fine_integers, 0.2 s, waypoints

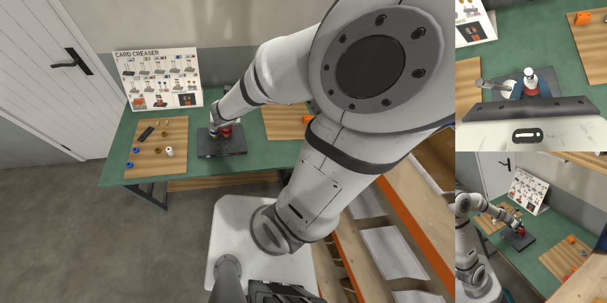R 466 205 154, 64 3 -77, 6 -100 1, 26. Base. Camera -8 156 646, 53 5 -85, 9 -100 0
46569,20523,15352,-29390,-939,-10676,2632,0,0,0

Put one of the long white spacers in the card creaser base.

46575,20527,14432,-29389,-919,-10676,25,-12,4,4
